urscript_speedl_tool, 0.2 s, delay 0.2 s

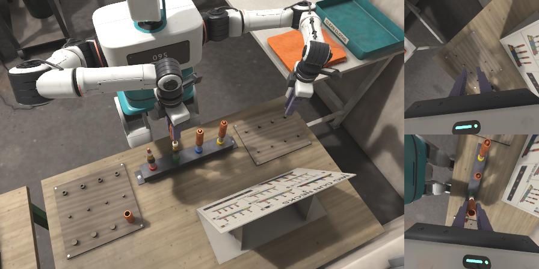R -63 770 476, 0 100 0, 49 0 -87, 25. L 340 823 620, 0 100 0, -13 0 -99, 29. Base. Camera 991, 3 85 52, 100 -3 0

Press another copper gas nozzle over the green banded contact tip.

speedl(in_tool([0.002, -0.001, 0.046, 0.00, 0.00, 0.00]), a=5) # right
rq_move(255) # right
speedl(in_tool([0.000, 0.000, 0.000, 0.00, 0.00, 0.00]), a=5) # left
rq_move(196) # left
set_base([0.000, 0.000, 0.00])
